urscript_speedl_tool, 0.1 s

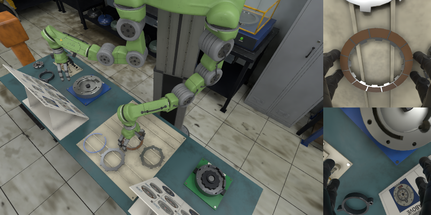R -562 807 910, 0 100 0, 13 0 -99, 126, tips 18 -74 147, 18 74 147, -18 74 147, -18 -74 147. L -114 903 478, 0 100 0, -70 0 -71, 113, tips 19 64 147, 18 -65 147, -18 -64 147, -18 65 147. Base. Camera 917, 4 78 62, 100 -5 0

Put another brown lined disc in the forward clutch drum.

speedl(in_tool([0.000, 0.000, 0.000, 0.00, 0.00, 0.00]), a=5) # right
rq_move(0) # right
set_thumb([0.000, 0.000, 0.000]) # right
set_index([0.000, 0.000, 0.000]) # right
set_middle([0.000, 0.000, 0.000]) # right
set_ring([0.000, 0.000, 0.000]) # right
speedl(in_tool([0.001, 0.000, 0.004, 0.00, 0.00, 0.00]), a=5) # left
rq_move(45) # left
set_thumb([0.000, -0.027, 0.011]) # left
set_index([0.000, 0.071, 0.011]) # left
set_middle([0.000, 0.075, 0.011]) # left
set_ring([0.000, -0.075, 0.010]) # left
set_base([0.000, 0.000, 0.00])
